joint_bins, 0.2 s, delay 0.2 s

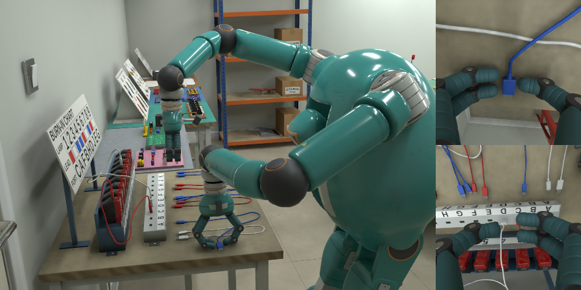R joints 113 45 -103 86 111 -70 -33, 513 -98 180, 3 1 -100, 0 100 1, 18, tips 0 -18 130, 12 17 130, -12 17 131. L joints 68 37 -70 99 66 -93 78, 412 102 0, 0 12 -99, -100 -7 0, 22, tips 0 20 129, 12 -19 129, -12 -20 130. Torso joints 480. Base. Camera 521 1140 587, -11 -95 -29, -99 12 -4

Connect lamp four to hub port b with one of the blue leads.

128 128 128 128 128 128 128 37 128 128 128 128 128 128 128 128 128 128 128 128 128 128 128 128 26 128 128 127 128 129 127 128 129 127 128 128 128 128
